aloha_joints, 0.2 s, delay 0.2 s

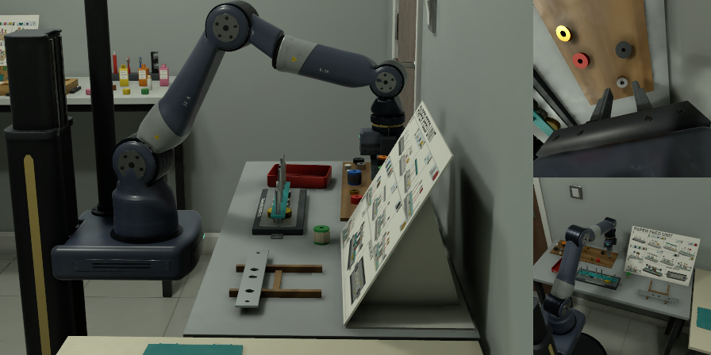R joints 12 41 61 0 77 79, 589 -111 61, 0 -1 -100, 100 0 0, 37. Torso joints 340. Base. Camera 464 -1880 570, -7 96 -27, 100 6 -2
[0.205, 0.722, 1.072, -0.004, 1.342, 1.371, 0.33, 0.340, 0.000, 0.000, 0.000]

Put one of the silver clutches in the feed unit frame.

[0.207, 0.756, 1.120, -0.005, 1.262, 1.371, 0.31, 0.340, 0.000, 0.000, 0.000]
